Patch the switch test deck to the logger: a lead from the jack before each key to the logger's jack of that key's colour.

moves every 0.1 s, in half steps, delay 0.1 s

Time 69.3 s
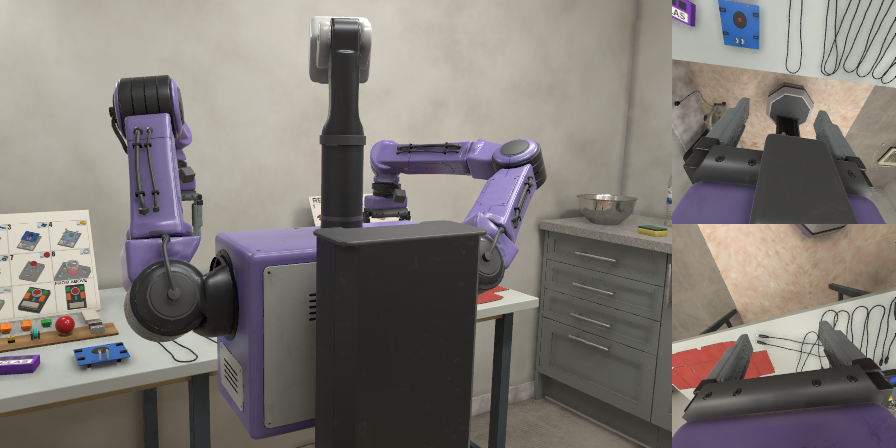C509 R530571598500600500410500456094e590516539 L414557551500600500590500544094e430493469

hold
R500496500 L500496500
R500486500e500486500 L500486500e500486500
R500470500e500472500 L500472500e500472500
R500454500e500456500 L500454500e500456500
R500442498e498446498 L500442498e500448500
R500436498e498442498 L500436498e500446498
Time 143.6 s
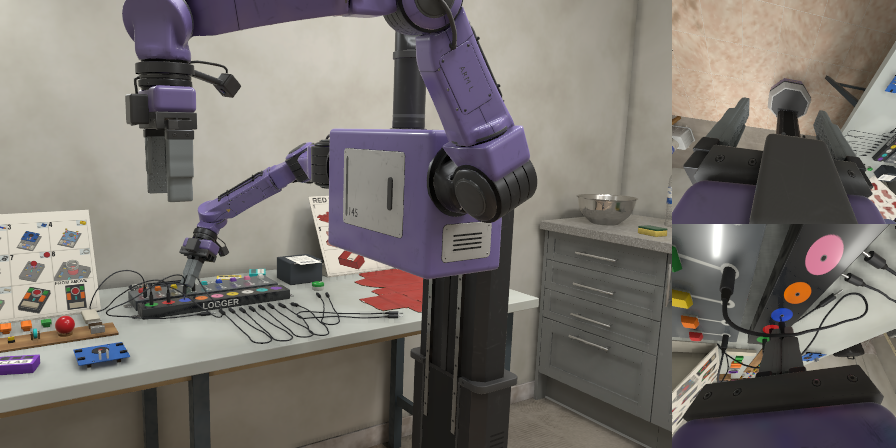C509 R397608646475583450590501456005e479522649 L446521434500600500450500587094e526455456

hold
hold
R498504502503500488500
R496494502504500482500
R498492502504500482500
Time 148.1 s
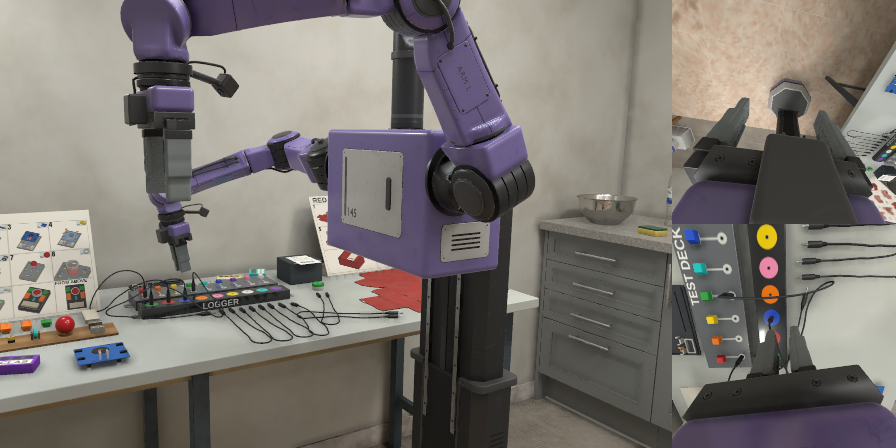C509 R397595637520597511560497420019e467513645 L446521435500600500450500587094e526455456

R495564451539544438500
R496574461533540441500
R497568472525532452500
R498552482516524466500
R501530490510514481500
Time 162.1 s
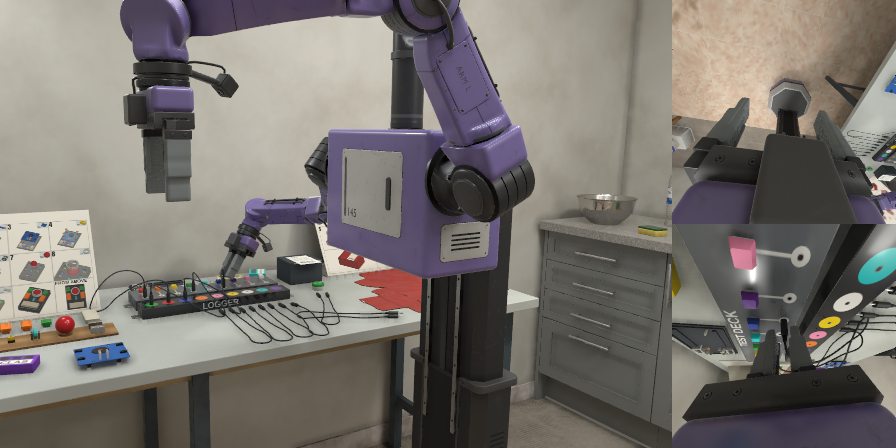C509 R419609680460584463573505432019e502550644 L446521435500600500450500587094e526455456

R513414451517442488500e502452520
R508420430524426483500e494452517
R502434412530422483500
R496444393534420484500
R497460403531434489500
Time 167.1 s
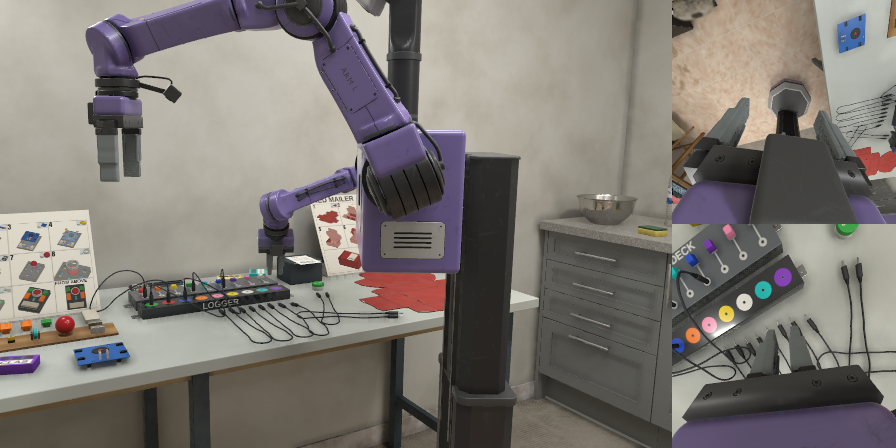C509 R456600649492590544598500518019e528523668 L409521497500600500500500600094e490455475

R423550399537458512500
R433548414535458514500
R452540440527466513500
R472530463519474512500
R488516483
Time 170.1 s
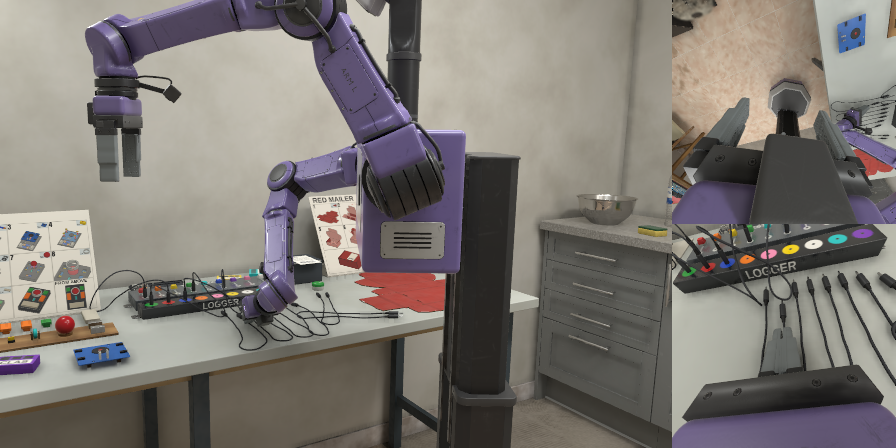C509 R444621616456553573586500552001e468534637 L409521497500600500500500600094e490455475

R507504487500500500500
hold
R500498500
R500480500
R500462500498500498500
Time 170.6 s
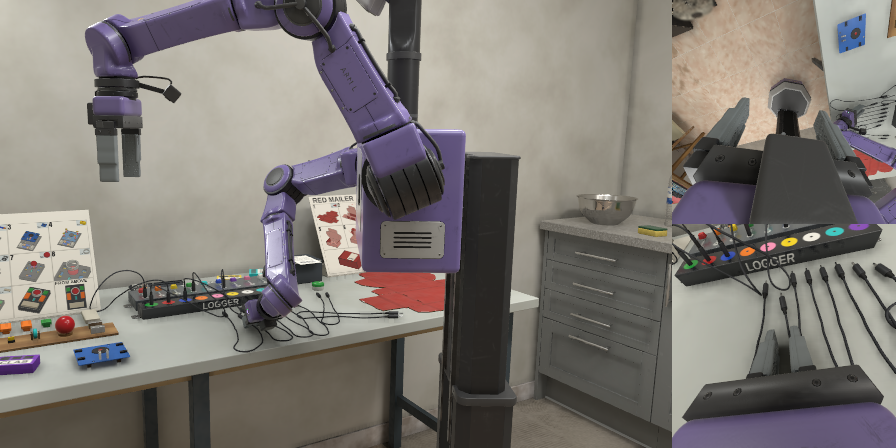C509 R446622612456553573586500551019e467536634 L409521497500600500500500600094e489455475

R507452495485500490500e521462545
R513452489474500483500
R516460486468500482500
R514468485471500485500
R509482489483500490500
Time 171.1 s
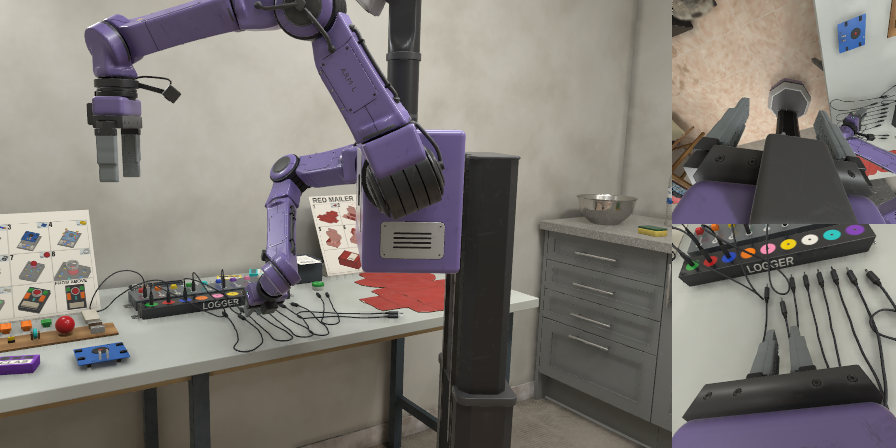C509 R448614611461564566586500551019e471529642 L409521497500600500500500600094e489455475

hold
R500498498
hold
hold
hold
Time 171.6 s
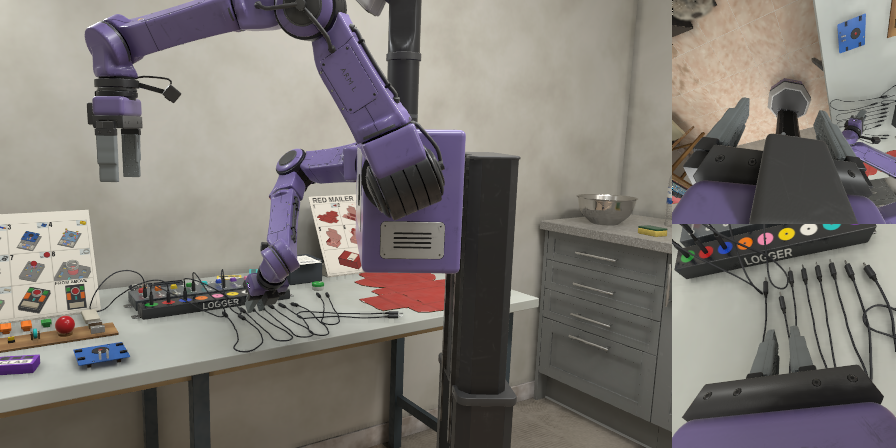C509 R449611609464571561586500552019e474526646 L409521497500600500500500600094e490455475

hold
R490508521509498507497
R477518542521494512500e500518498
R467524559530492519500
R465528561530490519500
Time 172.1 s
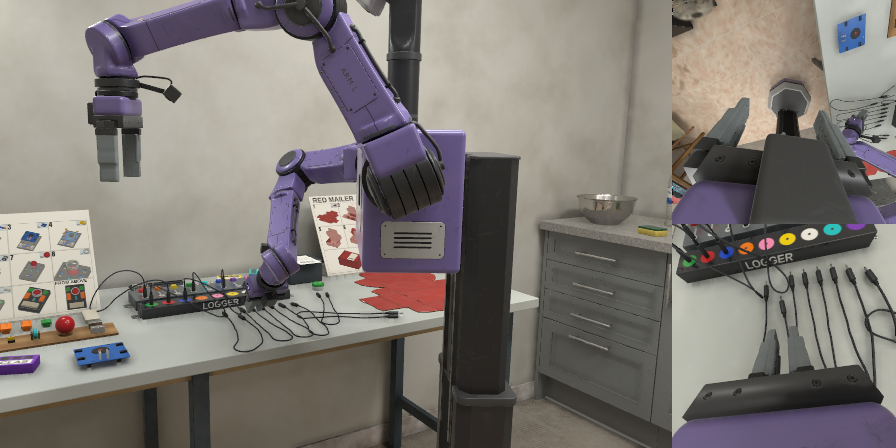C509 R447612612461567563585500552016e474527645 L409521497500600500500500600094e490455475

R468534553523492515500
R473538543
R481538530
R488530521
R493518511
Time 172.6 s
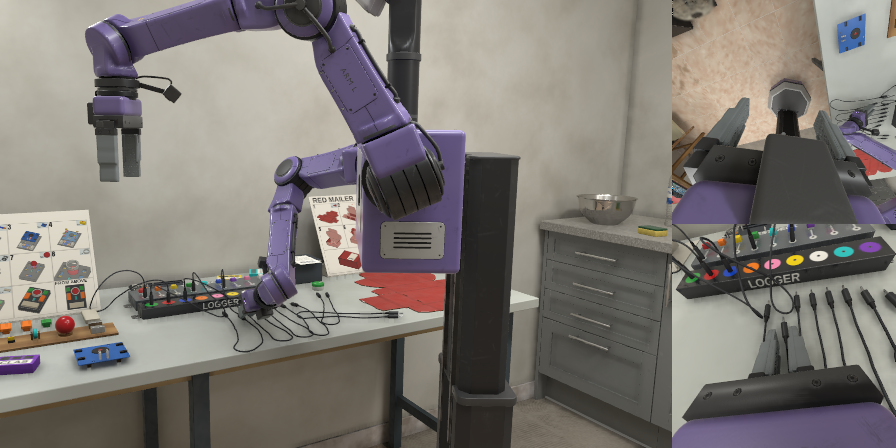C509 R441620623453553570583500556016e473531643 L409521497500600500500500600094e490455475

hold
hold
hold
R500500500500500500484
hold
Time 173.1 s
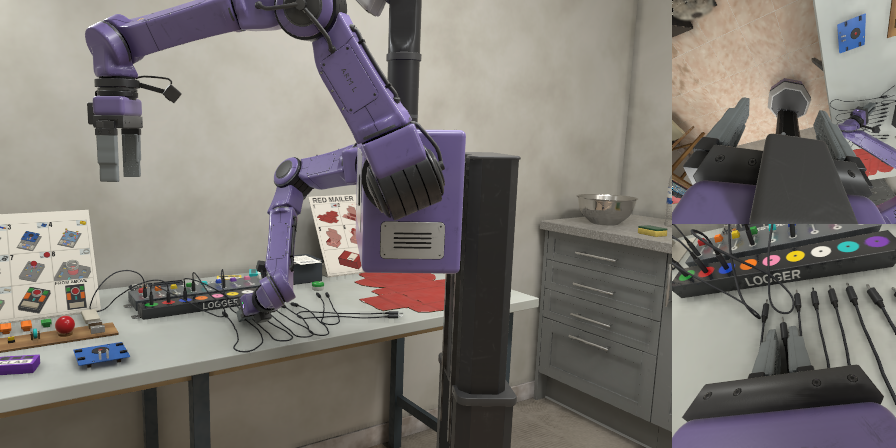C509 R440622624452553570583500556016e473532643 L409521497500600500500500600094e490455475

hold
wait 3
R500474500496500500500e512484517
R498446502492500495500e526460537
R491408511479500486500e563426571
R484386518466502476500e602412594 Le500498500
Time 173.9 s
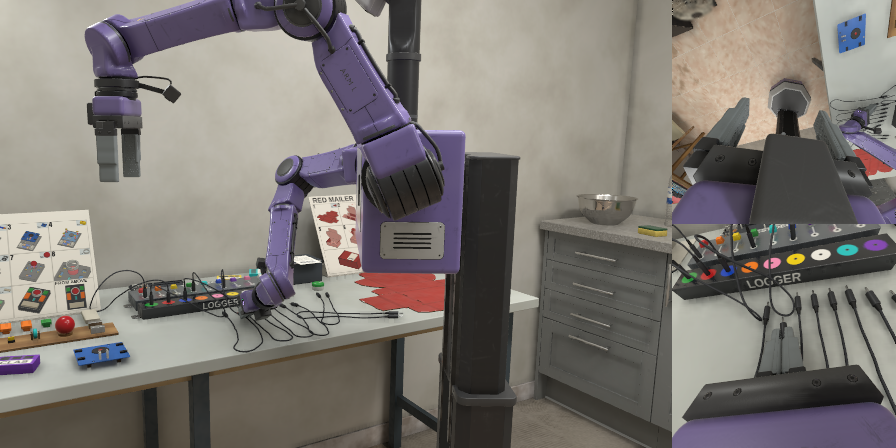C509 R440619624453555569583500556005e474529645 L409521497500600500500500600094e490455475

R471374527453502469500e640418600
R460376534445504466500e649444587
R449388543442506463500
R440402552440508463500
R431420559436512463500
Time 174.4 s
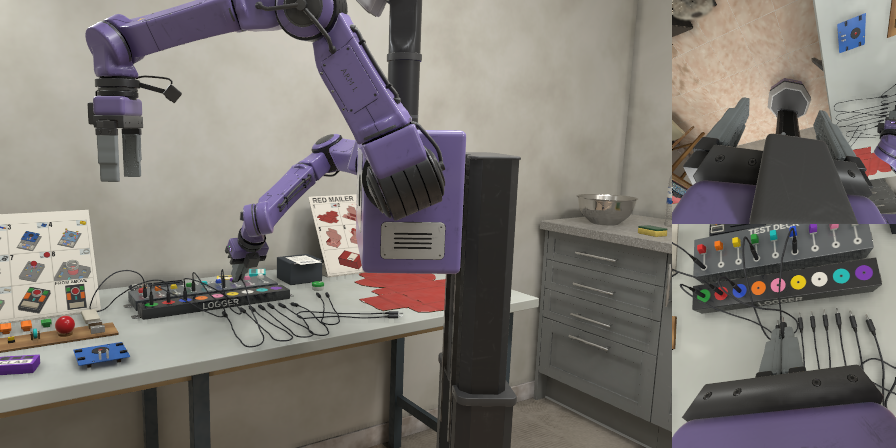C509 R434595631469582548584500554005e499515663 L409521497500600500500500600094e489455475

R425436564433516465500
R424456566433524467500
R426474566433530471500
R431496563432538476500
R437516561434544481500
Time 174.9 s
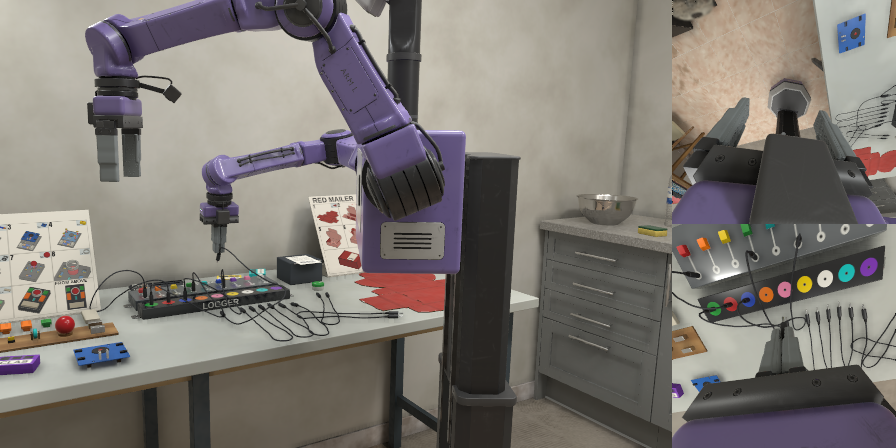C509 R419582644497600506591500542005e500511663 L409521497500600500500500600094e490455475

R448538555437550487500
R458558550443556492500
R473582541448562498500
R484598534454564501500
R495600524463560504500
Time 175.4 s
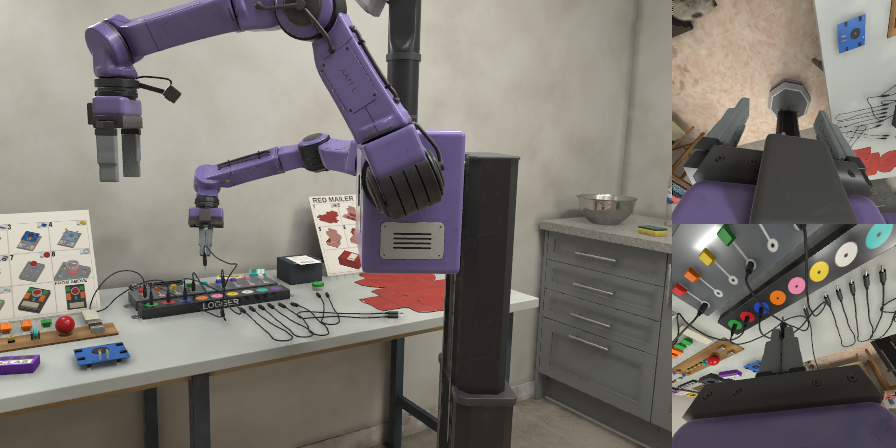C509 R408590655500592461600503506005e487516657 L409521497500600500500500600094e490455475

R500590514475550503500
R502562498488534503500
R502534482e517516510
R499512470
R500504466
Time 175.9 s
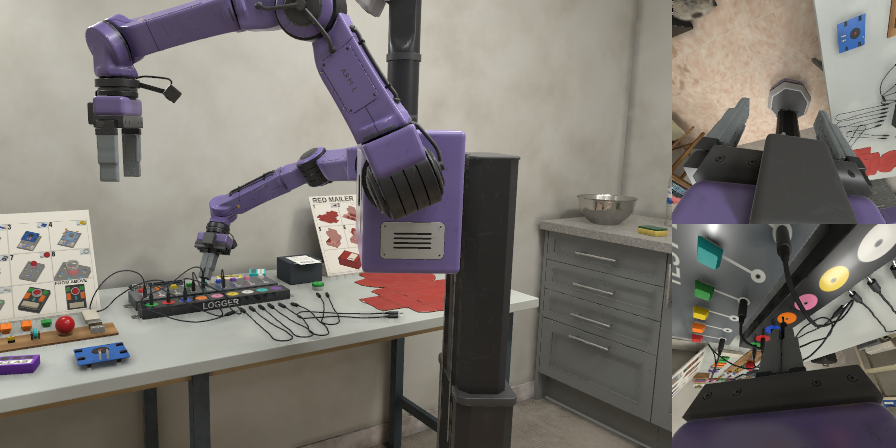C509 R407606657483584448596503474005e487525657 L409521497500600500500500600094e490455475

R499506474
R500508486
R500516496
R502520500
hold
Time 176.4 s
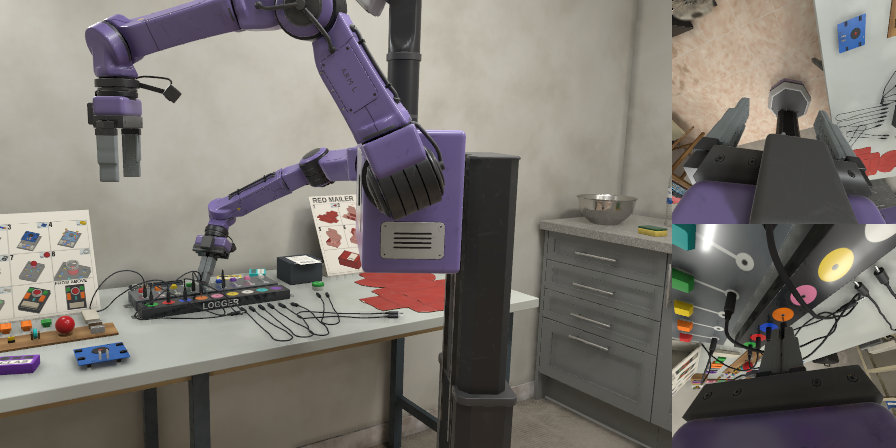C509 R407608652483584448596503473005e488525657 L409521497500600500500500600094e490455475

R500508500
hold
hold
hold
R500518500
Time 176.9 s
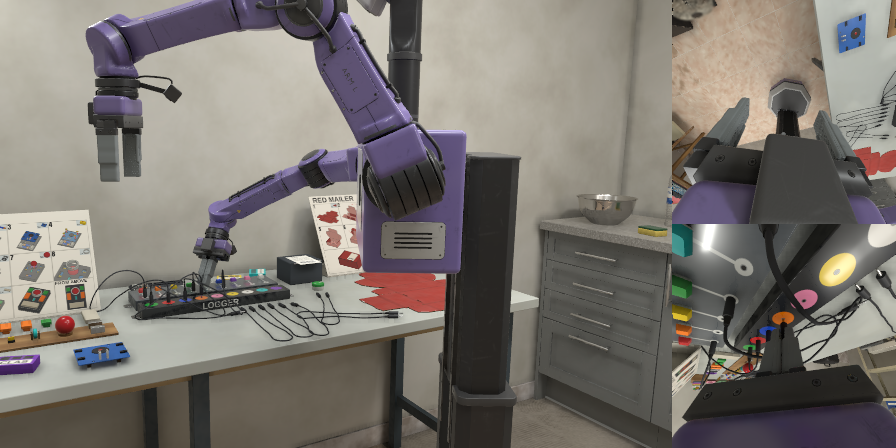C509 R407609653482584448596503473005e488526657 L409521497500600500500500600094e490455475

R500532500
R500540500
R502542500
R502538500
R502530500
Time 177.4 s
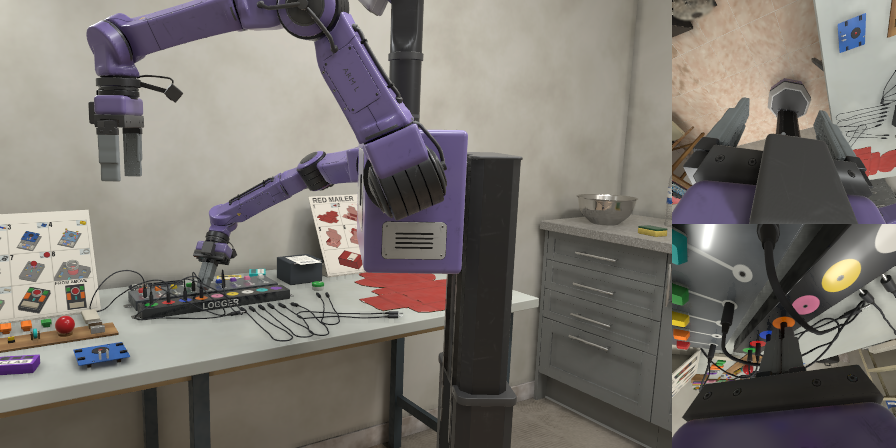C509 R407611652481583447596504473005e486528656 L410521496500600500500500600094e489455475

R502516500
R502500500
R502496500
hold
hold
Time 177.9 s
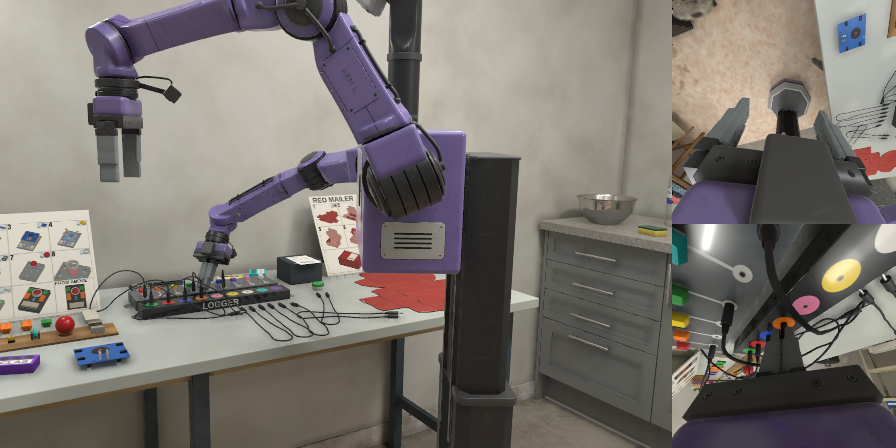C509 R407611652482583448596503473005e487527656 L409521497500600500500500600094e490455475

hold
hold
hold
R500496500498500500514
hold
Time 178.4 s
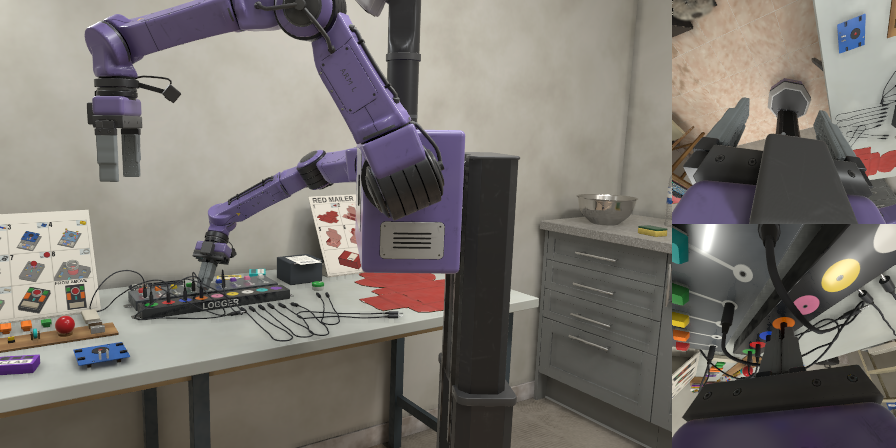C509 R407611652483584448596503473005e487527657 L409521497500600500500500600094e490455475

hold
hold
R504488504
R509464513
R525430529
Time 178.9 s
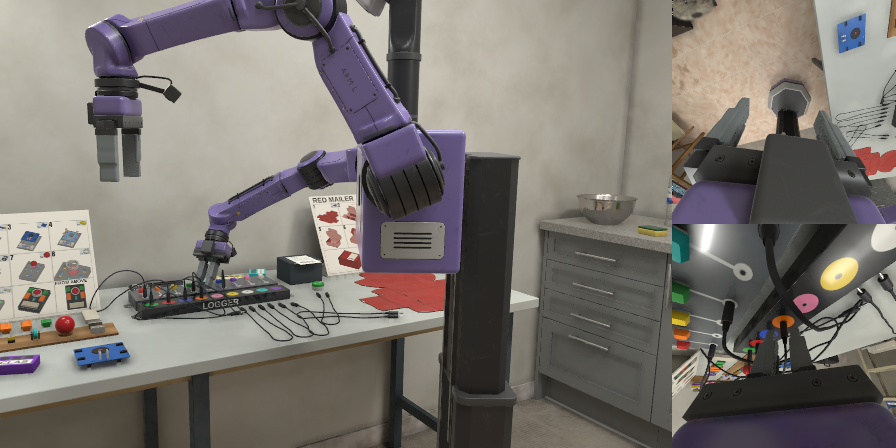C509 R407610653483583448596503473019e487527656 L409521497500600500500500600094e490455475

R548394543500500498500
R571382552502510496500
R587394550507528495500
R578428537506534497500
R550462520504526498500
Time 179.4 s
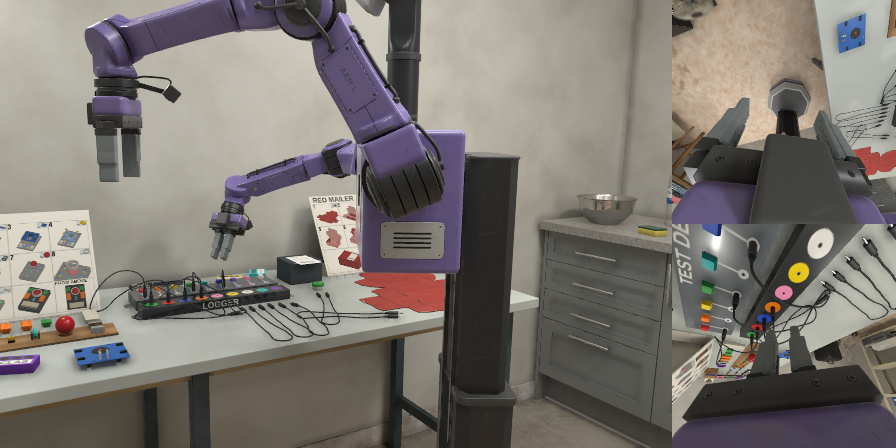C509 R419590662480585452594502465019e503518665 L409521497500600500500500600094e489455475

hold
hold
R496500498
hold
hold
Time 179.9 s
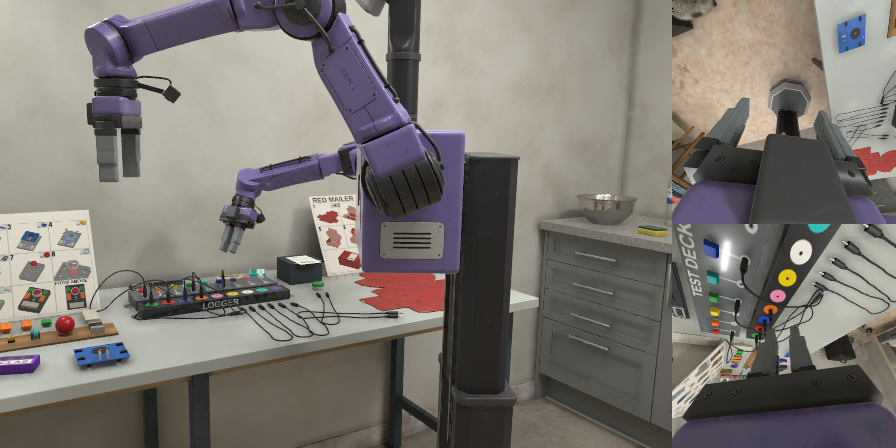C509 R423587663476586454590502457019e515519667 L409521497500600500500500600094e490455475

B500500507
B500500521
R498500498 B500500538
R497500494 L499502494 B500500552
L499502492 B500500563
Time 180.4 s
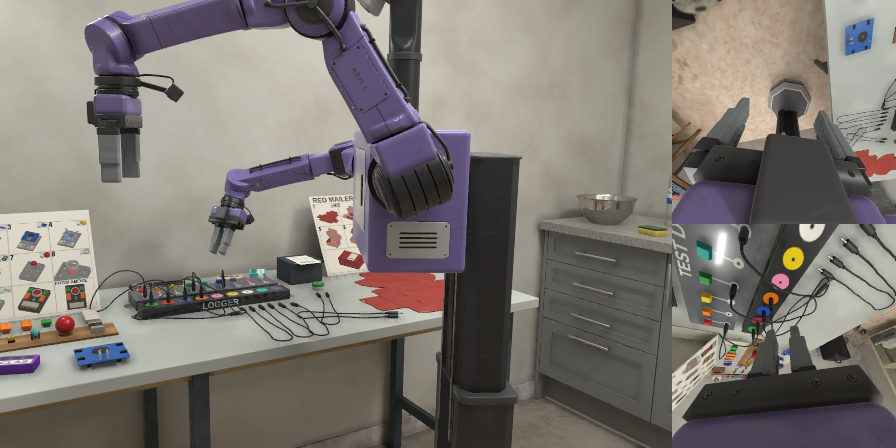C509 R414587655479586453593502464019e508519666 L412521488500600500493500600094e493455472

R499498494 L501500492 B500500571
B500500576
B500500577
R500500500 L502500500 B500500575
B500500569
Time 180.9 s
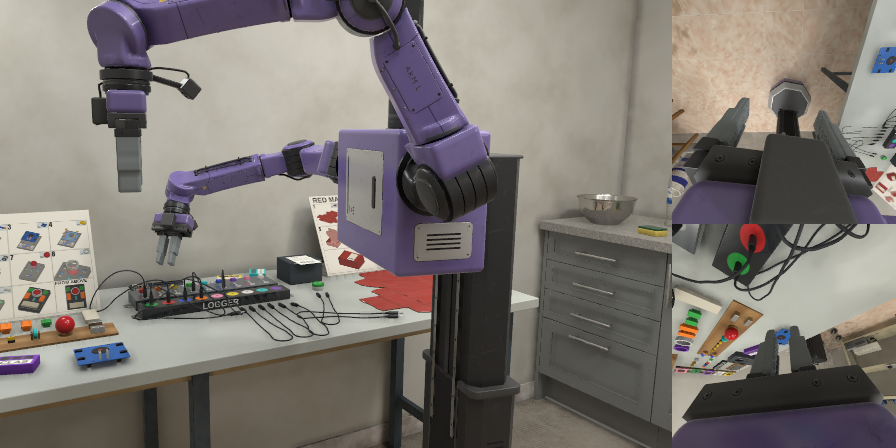C509 R388587617492586449599502489019e476519653 L428521455500600500468500595094e509455462

B500500561
B500500549
B500500535
R502500504 L500498504 B500500519
R501500506 L497498506
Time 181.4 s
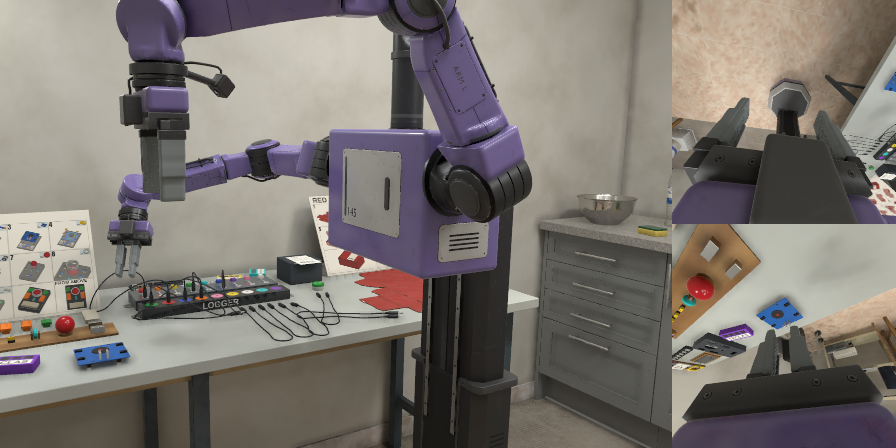C509 R375587588502586449600502507019e454519637 L445521435500600500452500588094e525455456

hold
L498500504
hold
hold
hold
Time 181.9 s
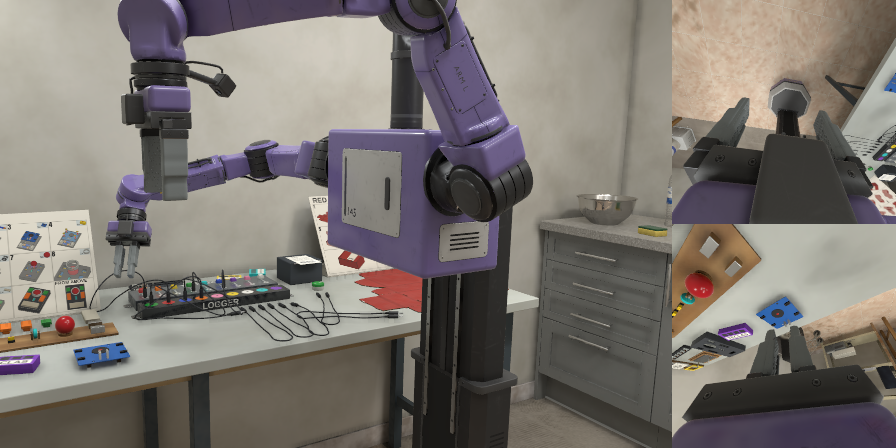C509 R375587588502586449600502507019e453519636 L444521436500600500451500587094e525455456

hold
R500500502
hold
hold
hold
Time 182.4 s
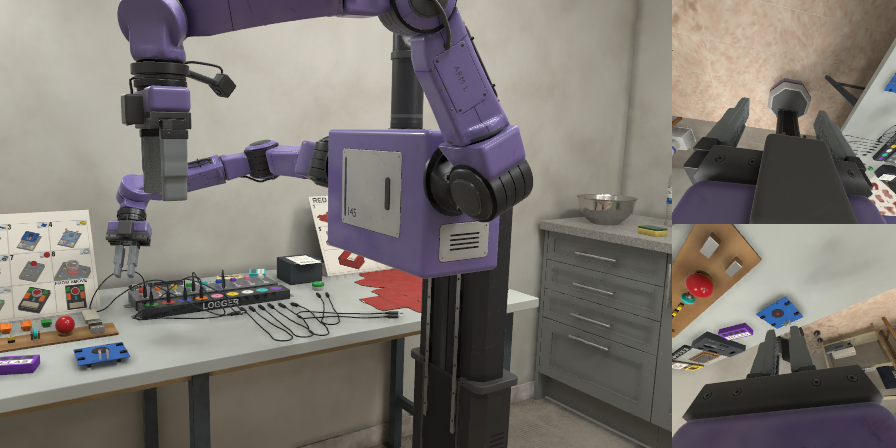C509 R375587588502586448600502507019e453519636 L444521436500600500451500587094e525455456

R515510512516510500500
R529522525532520500500
R550536544555532498500
R560544555569538495500
R566548560578544490500
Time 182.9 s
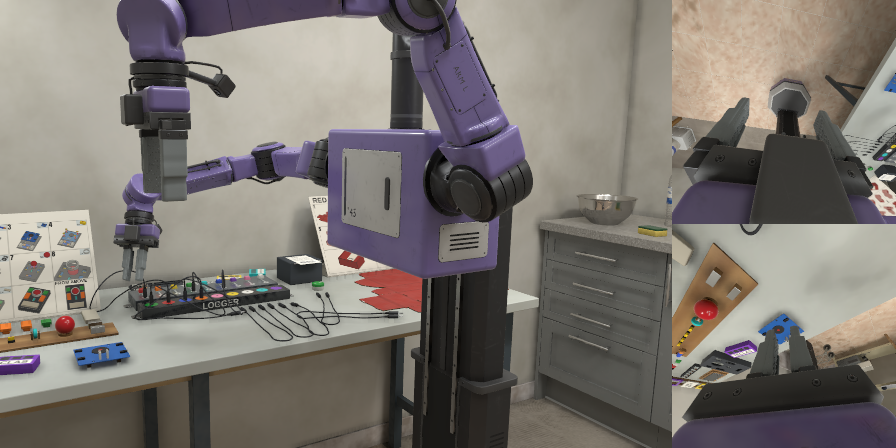C509 R380591593498594466600501495019e457520639 L444521436500600500451500587094e525455456

R568550562580546487500
R567552564581546481500
R569552564579546474500
R569552566578546468500
R569550564574544464500
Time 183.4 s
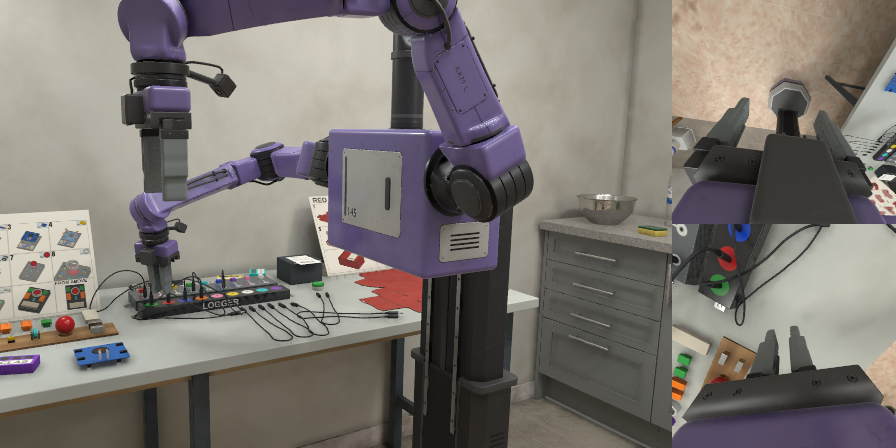C509 R395602605508597522593500463019e457520639 L444521436500600500451500587094e525455456

R564548559568540463500
R557542550558536464500
R544530539543528471500
R531520526528520479500
R517510514515510488500
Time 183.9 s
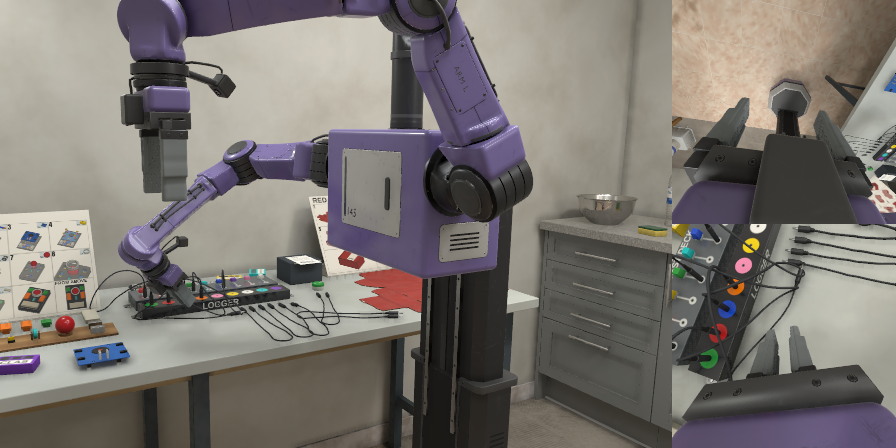C509 R406611616540575553580500440019e442520626 L444521436500600500451500587094e525455456

hold
hold
hold
hold
R514510520509516493503
R528520537518534484500e485524474
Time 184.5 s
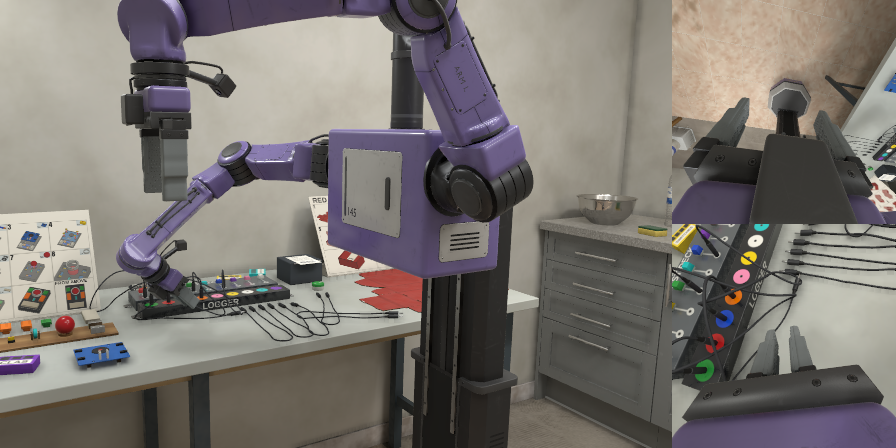C509 R408611617544570555578500438019e439521622 L444521436500600500451500587094e525455456

R540530555525548475500
R540532555525548473500
R533536544518534480500
R525538527
R519534514
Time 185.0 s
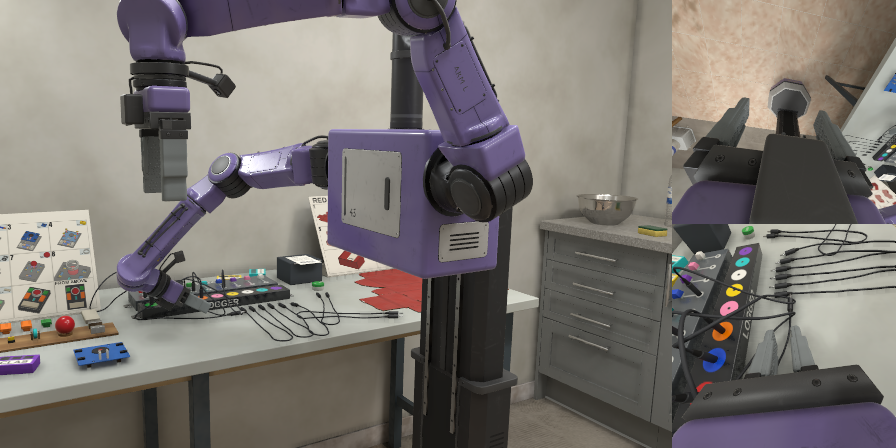C509 R415618627570553548557500418022e435528614 L444521436500600500451500587094e525455456

R515526508
hold
R504508502500500500478
hold
hold
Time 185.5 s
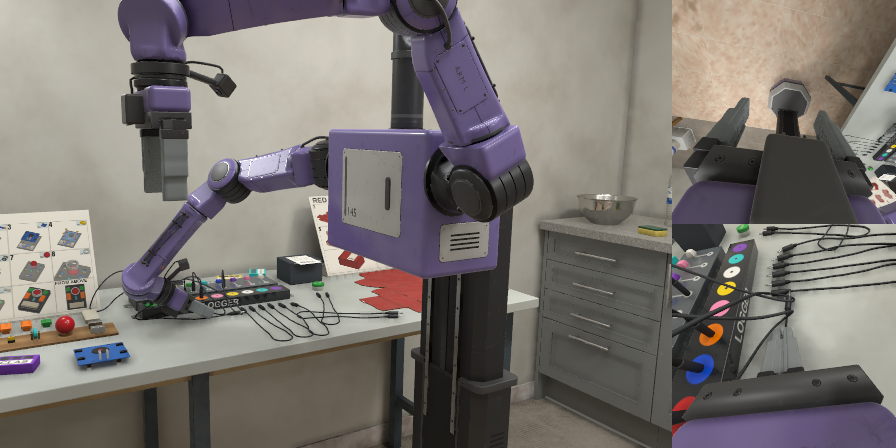C509 R418622629570553548556500417001e435531613 L444521436500600500451500587094e525455456

hold
R498498498
R493496489
R485494474498502500500
R475492455500506500500
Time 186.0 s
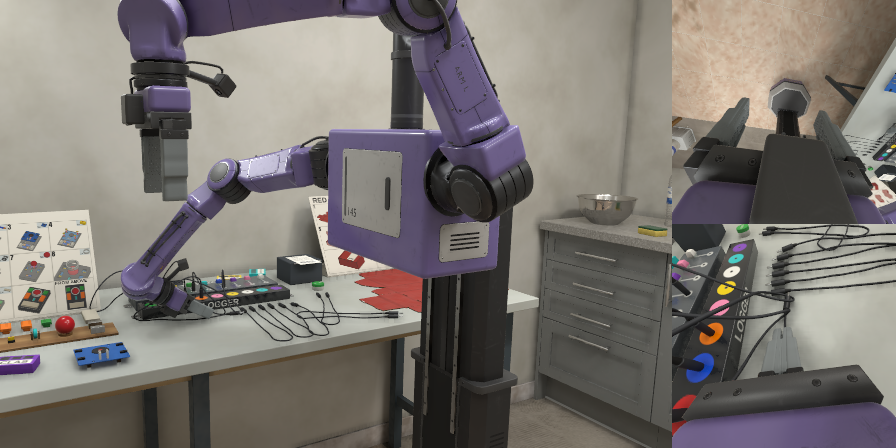C509 R417622628570553548556500417001e435532612 L444521436500600500451500587094e525455456

R466492440500508500500
R461496431500510500500
R461502431500510500500
R466506440500508500500
R475508453500506500518
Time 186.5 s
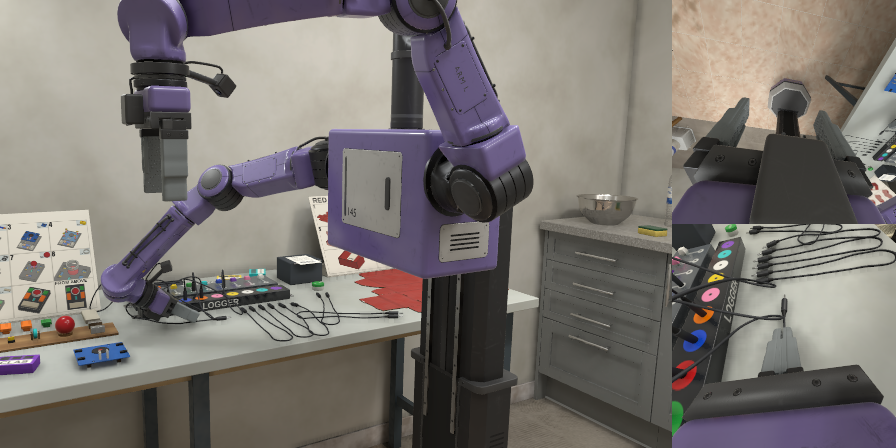C509 R410621616573553543551500414001e431535602 L444521436500600500451500587094e525455456

R485506470
hold
hold
R500496500
R500480502e502480520
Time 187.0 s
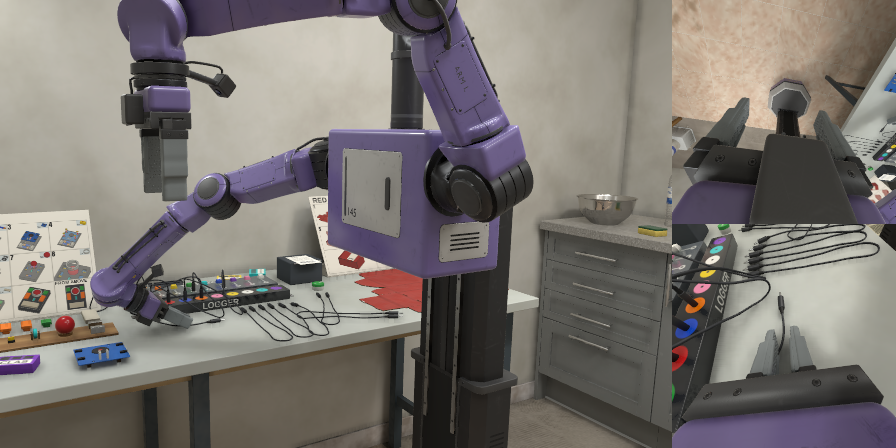C509 R407622611574553542549500413019e430539595 L444521436500600500451500587094e525455456

R500462500500504504500e498460536
R497452494494520517500e505438567
R495452487489538531500
R496460485486544535500
R496470485487538529500
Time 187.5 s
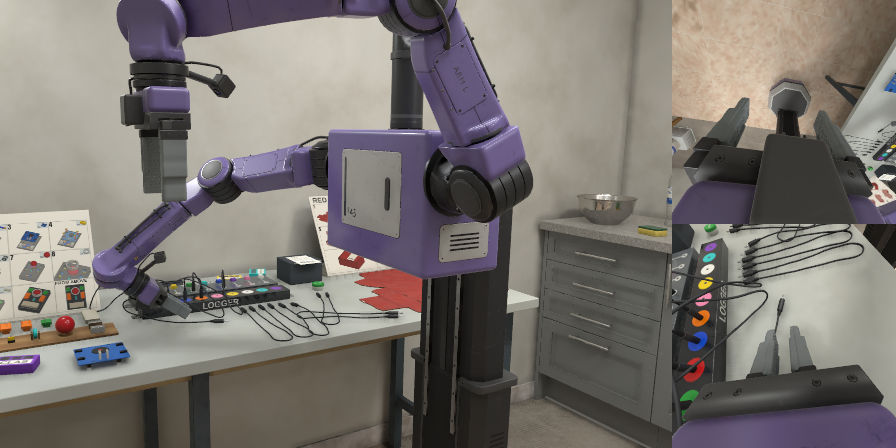C509 R406615609572562531538502408019e431530604 L444521436500600500451500587094e525455456

R497482490490524517500
hold
hold
hold
hold
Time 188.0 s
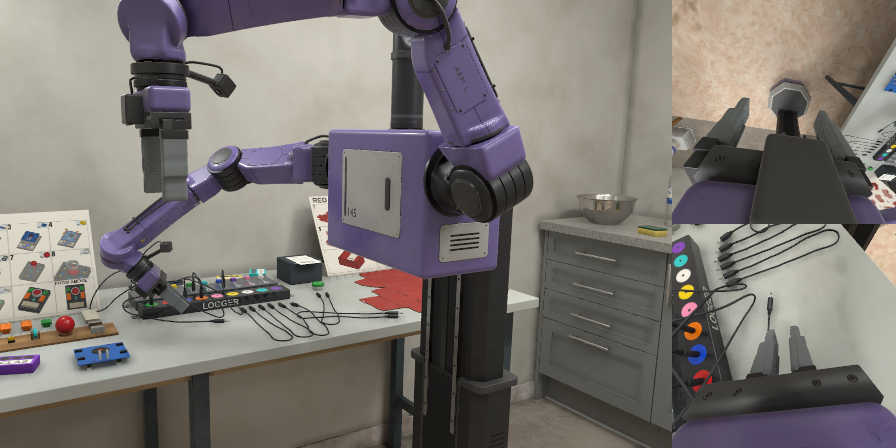C509 R406612608569570517525500403019e435524614 L444521436500600500451500587094e525455456

hold
hold
R522508519503504488500
R542516539507506477500
R560524555510508467500
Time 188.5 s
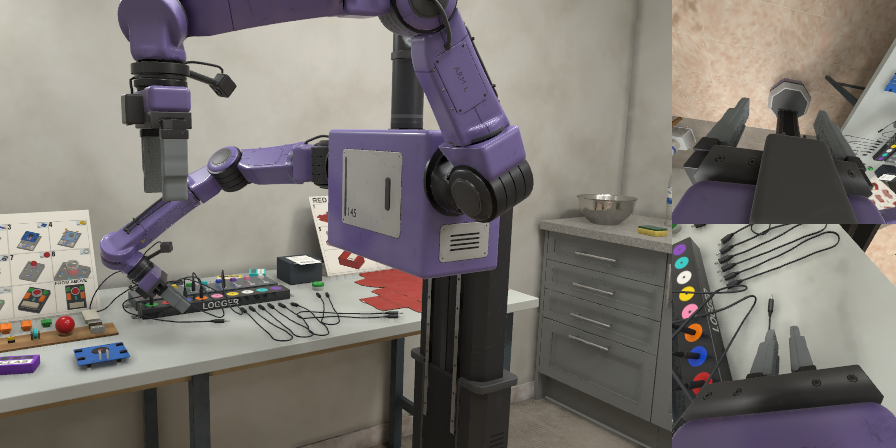C509 R408612609571568517524500403019e434524614 L445521436500600500451500587094e525455456

R562526555508508465500
R558534541505506474500
R550540526
R537538512
R525530507
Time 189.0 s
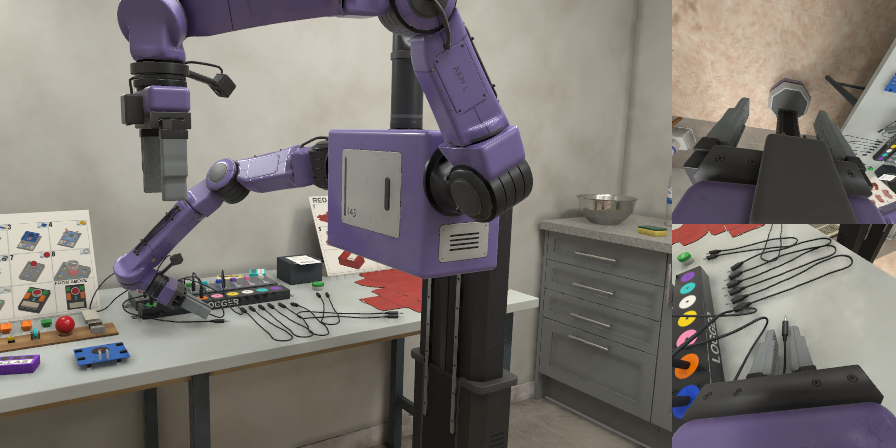C509 R419619618583553516520500402019e434531612 L444521436500600500451500587094e525455456

R514518504
hold
hold
hold
R500500498500500500481
hold
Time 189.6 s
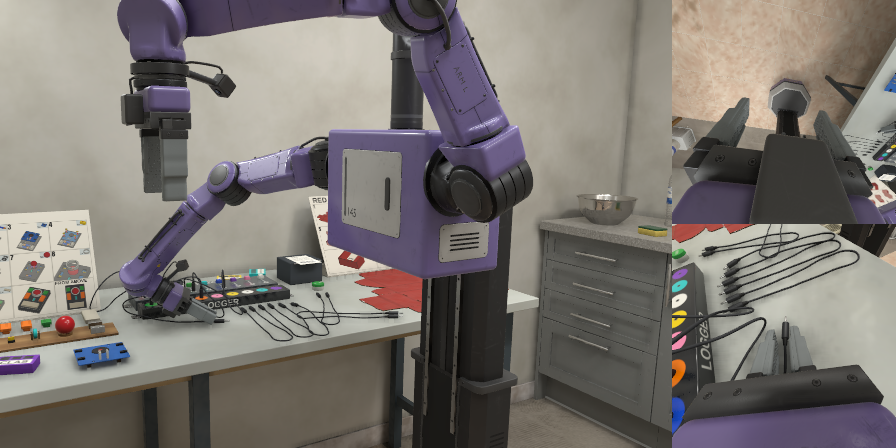C509 R422622619583553516520500402019e435533612 L444521436500600500451500587094e525455456

hold
hold
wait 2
R500474502500500504500e511478529
R495446506499500512500e522452557
R482408516495500528500e553422600
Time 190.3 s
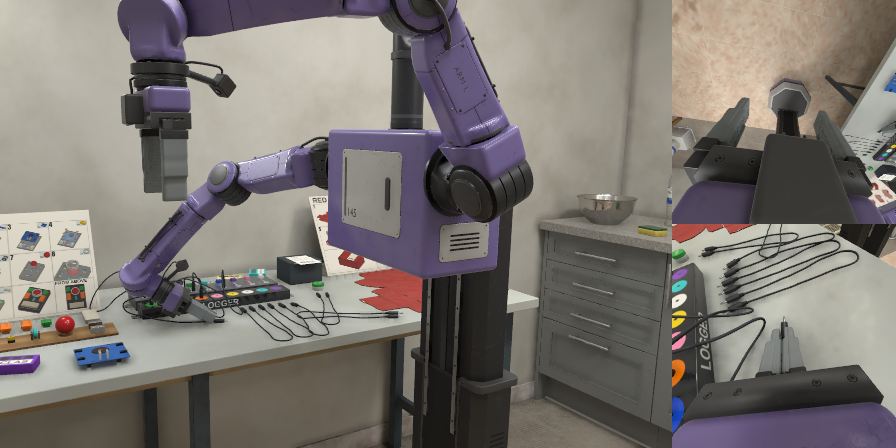C509 R422621619583553517520500402005e435532613 L444521436500600500451500587094e525455456

R469386527491500545500e591428629
R451380543488502557500
R434386555489502563500
R416400571489504567500
R405414580490506569500
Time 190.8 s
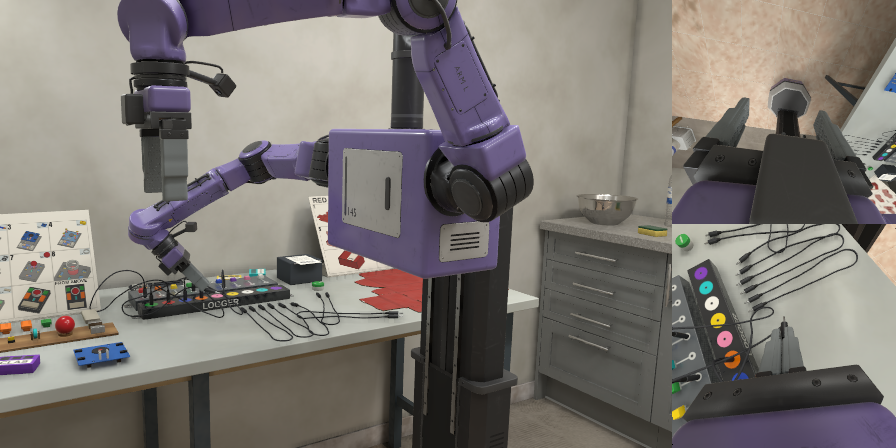C509 R414600625562577512519500402005e453520636 L445521436500600500451500587094e525455456

R396432589492510572500
R393448595494514572500
R393466597496518574500
R397484595497520578500
R408508588501524581500
